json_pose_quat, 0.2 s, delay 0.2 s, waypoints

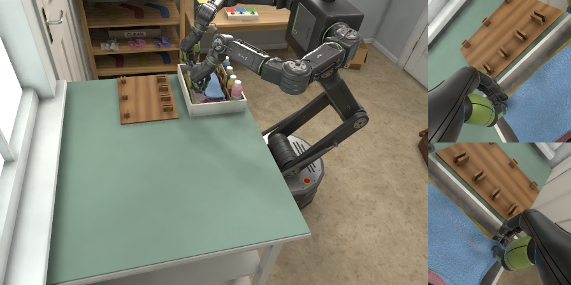R 541 -95 894, -20 0 -98, 96 18 -20, 2, tips 17 43 122, 23 60 125, 5 59 125, -10 43 56, -22 42 50. L 543 112 897, -20 0 -98, -97 17 20, 0, tips 17 -44 122, 23 -59 125, 5 -57 124, -10 -43 56, -22 -42 51. Base. Camera 816 1180 1682, -22 -68 -70, -97 24 7
{"right": {"position": [0.541, -0.095, 0.894], "rotation": [0.077, -0.639, -0.763, 0.067], "gripper": 0.002, "thumb": [0.017, 0.043, 0.122], "index": [0.023, 0.060, 0.125], "middle": [0.005, 0.059, 0.125], "ring": [-0.010, 0.043, 0.056], "little": [-0.022, 0.042, 0.050]}, "left": {"position": [0.543, 0.112, 0.897], "rotation": [0.076, 0.643, -0.760, -0.066], "gripper": 0.000, "thumb": [0.017, -0.044, 0.122], "index": [0.023, -0.059, 0.125], "middle": [0.005, -0.057, 0.124], "ring": [-0.010, -0.043, 0.056], "little": [-0.022, -0.042, 0.051]}, "base": [0.000, 0.000, 0.000]}

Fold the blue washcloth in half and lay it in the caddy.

{"right": {"position": [0.551, -0.095, 0.883], "rotation": [0.076, -0.639, -0.763, 0.066], "gripper": 0.000, "thumb": [0.018, 0.063, 0.113], "index": [0.021, 0.047, 0.121], "middle": [0.005, 0.047, 0.119], "ring": [-0.010, 0.043, 0.055]}, "left": {"position": [0.553, 0.113, 0.884], "rotation": [0.075, 0.643, -0.760, -0.066], "gripper": 0.001, "thumb": [0.019, -0.063, 0.113], "index": [0.021, -0.045, 0.120], "middle": [0.005, -0.046, 0.119], "ring": [-0.010, -0.042, 0.056]}, "base": [0.000, -0.001, 0.000]}
